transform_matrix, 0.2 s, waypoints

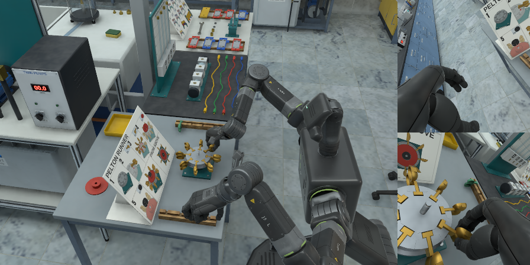R 458 -230 86, 7 -6 -100, 67 -73 9, 5, tips 15 35 124, 23 55 126, 6 55 126, -10 43 56, -22 42 51. L 439 323 340, 0 0 -100, -100 0 0, 62, tips 15 -8 124, 24 -85 126, 7 -85 125, -10 -40 66, -21 -39 59. Base. Camera 375 935 1210, 9 -74 -66, -99 -11 -2
right matrix: 0.736 0.673 0.073 0.458 0.677 -0.733 -0.061 -0.230 0.012 0.094 -0.995 0.086; gripper: 0.005; thumb: 0.015 0.035 0.124; index: 0.023 0.055 0.126; middle: 0.006 0.055 0.126; ring: -0.010 0.043 0.056; little: -0.022 0.042 0.051
left matrix: -0.001 -1.000 0.003 0.439 -1.000 0.001 -0.002 0.323 0.002 -0.003 -1.000 0.340; gripper: 0.062; thumb: 0.015 -0.008 0.124; index: 0.024 -0.085 0.126; middle: 0.007 -0.085 0.125; ring: -0.010 -0.040 0.066; little: -0.021 -0.039 0.059
base: 0.000 0.000 0.000

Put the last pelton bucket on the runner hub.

right matrix: 0.736 0.673 0.072 0.458 0.677 -0.734 -0.061 -0.230 0.012 0.094 -0.996 0.082; gripper: 0.000; thumb: 0.016 0.050 0.120; index: 0.022 0.047 0.123; middle: 0.005 0.048 0.122
left little: -0.022 -0.039 0.059
